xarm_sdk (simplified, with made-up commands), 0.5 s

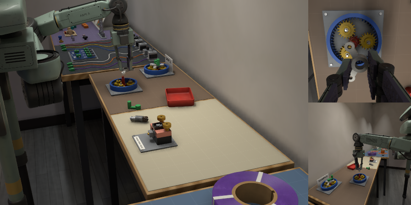R 555 295 109, 4 2 -100, 100 -1 4, 24. Base. Camera 248 -1211 592, 25 89 -39, 96 -29 -4
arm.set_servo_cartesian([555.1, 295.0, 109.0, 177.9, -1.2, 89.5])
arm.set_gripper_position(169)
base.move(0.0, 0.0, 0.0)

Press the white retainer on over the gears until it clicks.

arm.set_servo_cartesian([546.1, 315.3, 90.5, 179.8, 0.1, 89.9])
arm.set_gripper_position(91)
base.move(-0.2, -0.1, 0.0)
